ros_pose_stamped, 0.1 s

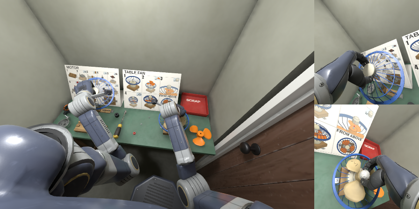R 497 32 146, -1 0 -100, 95 -32 -1, 25, tips 16 26 124, 24 66 125, 5 67 125, -10 40 61, -21 40 55. L 437 498 291, 42 34 -84, -57 -62 -54, 38, tips 15 -20 124, 23 -74 125, 7 -72 125, -10 -43 56, -22 -42 51. Base. Camera 105 23 740, 60 18 -78, 29 -96 0
right_pose: {position: {x: 0.4970, y: 0.0320, z: 0.1459}, orientation: {x: -0.813, y: -0.582, z: 0.003, w: 0.003}}
right_gripper: {position: 0.0253}
right_thumb: {thumb_x: 0.0163, thumb_y: 0.0265, thumb_z: 0.1238}
right_index: {index_x: 0.0241, index_y: 0.0664, index_z: 0.1248}
right_middle: {middle_x: 0.0054, middle_y: 0.0673, middle_z: 0.1247}
right_ring: {ring_x: -0.0099, ring_y: 0.0400, ring_z: 0.0606}
right_little: {little_x: -0.0208, little_y: 0.0402, little_z: 0.0548}
left_pose: {position: {x: 0.4368, y: 0.4985, z: 0.2907}, orientation: {x: -0.889, y: 0.361, z: -0.138, w: 0.248}}
left_gripper: {position: 0.0377}
left_thumb: {thumb_x: 0.0152, thumb_y: -0.0200, thumb_z: 0.1242}
left_index: {index_x: 0.0230, index_y: -0.0736, index_z: 0.1252}
left_middle: {middle_x: 0.0065, middle_y: -0.0718, middle_z: 0.1255}
left_ring: {ring_x: -0.0103, ring_y: -0.0427, ring_z: 0.0560}
left_little: {little_x: -0.0220, little_y: -0.0420, little_z: 0.0507}
base: {forward: 0.0000, left: 0.0000, turn_left: 0.000}

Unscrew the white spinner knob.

right_pose: {position: {x: 0.4974, y: 0.0315, z: 0.1463}, orientation: {x: -0.661, y: -0.750, z: 0.000, w: 0.001}}
right_gripper: {position: 0.0105}
right_thumb: {thumb_x: 0.0176, thumb_y: 0.0502, thumb_z: 0.1159}
right_index: {index_x: 0.0223, index_y: 0.0549, index_z: 0.1213}
right_middle: {middle_x: 0.0056, middle_y: 0.0549, middle_z: 0.1200}
right_ring: {ring_x: -0.0099, ring_y: 0.0399, ring_z: 0.0591}
right_little: {little_x: -0.0209, little_y: 0.0400, little_z: 0.0533}
left_pose: {position: {x: 0.4365, y: 0.4990, z: 0.2908}, orientation: {x: -0.889, y: 0.360, z: -0.138, w: 0.248}}
left_gripper: {position: 0.0223}
left_thumb: {thumb_x: 0.0200, thumb_y: -0.0629, thumb_z: 0.1063}
left_index: {index_x: 0.0204, index_y: -0.0498, index_z: 0.1175}
left_middle: {middle_x: 0.0060, middle_y: -0.0507, middle_z: 0.1175}
left_ring: {ring_x: -0.0104, ring_y: -0.0430, ring_z: 0.0559}
left_little: {little_x: -0.0215, little_y: -0.0416, little_z: 0.0509}
